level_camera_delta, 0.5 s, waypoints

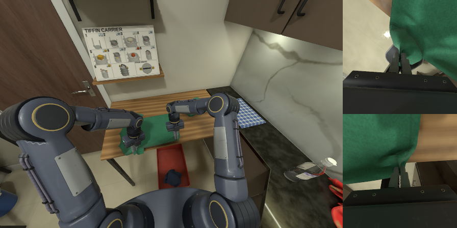R 33 674 433, 9 94 -33, 96 0 26, 3. L -217 627 318, -17 97 -19, 70 26 66, 5. Base. Head -7 46. Camera 723, 0 72 70, 100 0 0

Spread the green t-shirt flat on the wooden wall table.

R499499502498500499497 L498497507497501500502 B500500500
